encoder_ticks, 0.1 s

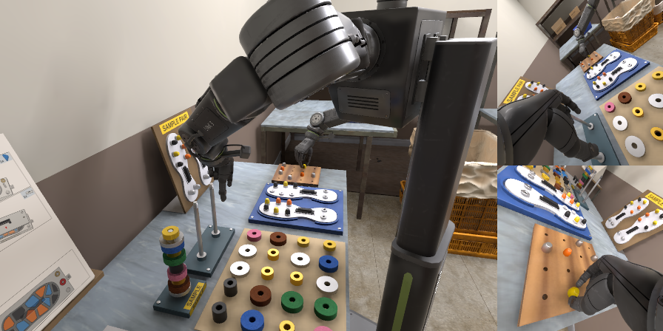R joints 18 50 -41 73 96 -55 -84, 432 -310 30, 0 -1 -100, 26 96 -1, 9, tips 13 24 104, 13 55 105, 5 36 62, -9 34 55, -18 33 50. L joints 72 114 -105 133 108 -36 -59, 263 341 238, 0 0 -100, -54 84 0, 38, tips 13 -5 104, 12 -73 105, 5 -36 63, -9 -33 55, -18 -33 50. Torso joints 875. Base. Camera -195 779 572, 61 -69 -40, -76 -65 -3
2258,2615,1583,2877,3143,1418,1091,9,13,24,104,13,55,105,5,36,62,-9,34,55,-18,33,50,2872,3340,850,3562,3279,1637,1378,38,13,-5,104,12,-73,105,5,-36,63,-9,-33,55,-18,-33,50,875,0,0,2048

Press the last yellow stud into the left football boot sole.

2259,2605,1582,2860,3142,1420,1079,4,13,28,105,13,53,106,5,36,62,-9,34,56,-18,33,49,2872,3339,850,3562,3279,1637,1379,37,12,-4,104,12,-74,105,5,-36,63,-9,-33,55,-18,-33,50,875,0,0,2048
